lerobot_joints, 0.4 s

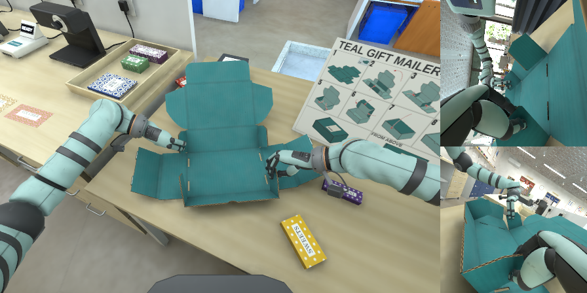R joints 39 69 -50 117 105 -34 -8, 415 -139 60, -9 40 -91, 58 77 28, 0, tips 3 35 101, 17 37 102, 1 47 106. L joints 42 37 -24 80 133 -92 -83, 512 116 61, 31 -53 -79, 55 77 -31, 0, tips 16 -33 104, 17 -45 105, 3 -39 104. Torso joints 229. Base. Head 0 45. Camera 144 0 545, 60 0 -80, 0 -100 0
{"right_j1.pos": 38.6, "right_j2.pos": 69.1, "right_j3.pos": -50.0, "right_j4.pos": 116.7, "right_j5.pos": 105.3, "right_j6.pos": -34.0, "right_j7.pos": -7.5, "right_grip.pos": 0, "right_thumb_x.pos": 2.7, "right_thumb_y.pos": 35.2, "right_thumb_z.pos": 101.3, "right_index_x.pos": 16.8, "right_index_y.pos": 36.5, "right_index_z.pos": 102.3, "right_middle_x.pos": 0.8, "right_middle_y.pos": 46.5, "right_middle_z.pos": 106.2, "left_j1.pos": 42.0, "left_j2.pos": 36.8, "left_j3.pos": -24.1, "left_j4.pos": 80.1, "left_j5.pos": 133.4, "left_j6.pos": -91.5, "left_j7.pos": -82.8, "left_grip.pos": 0, "left_thumb_x.pos": 16.0, "left_thumb_y.pos": -33.4, "left_thumb_z.pos": 103.9, "left_index_x.pos": 17.4, "left_index_y.pos": -44.6, "left_index_z.pos": 105.4, "left_middle_x.pos": 3.3, "left_middle_y.pos": -39.0, "left_middle_z.pos": 103.8, "t1.pos": 229.1, "forward.pos": 0.0, "left.pos": 0.0, "turn_left.pos": 0.0, "pan.pos": 0.0, "tilt.pos": 44.7}

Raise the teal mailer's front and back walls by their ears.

{"right_j1.pos": 49.8, "right_j2.pos": 62.9, "right_j3.pos": -55.0, "right_j4.pos": 106.3, "right_j5.pos": 117.3, "right_j6.pos": -53.6, "right_j7.pos": -12.6, "right_grip.pos": 0, "right_thumb_x.pos": 17.6, "right_thumb_y.pos": 61.1, "right_thumb_z.pos": 88.3, "right_index_x.pos": 16.1, "right_index_y.pos": 24.7, "right_index_z.pos": 95.3, "right_middle_x.pos": 4.1, "right_middle_y.pos": 33.1, "right_middle_z.pos": 99.3, "left_j1.pos": 34.2, "left_j2.pos": 36.3, "left_j3.pos": -21.6, "left_j4.pos": 91.3, "left_j5.pos": 119.8, "left_j6.pos": -81.5, "left_j7.pos": -85.2, "left_grip.pos": 0, "left_thumb_x.pos": 17.6, "left_thumb_y.pos": -62.8, "left_thumb_z.pos": 88.0, "left_index_x.pos": 15.6, "left_index_y.pos": -23.2, "left_index_z.pos": 94.2, "left_middle_x.pos": 4.3, "left_middle_y.pos": -32.1, "left_middle_z.pos": 98.8, "t1.pos": 229.2, "forward.pos": 0.0, "left.pos": 0.1, "turn_left.pos": 0.0, "pan.pos": 0.0, "tilt.pos": 44.7}
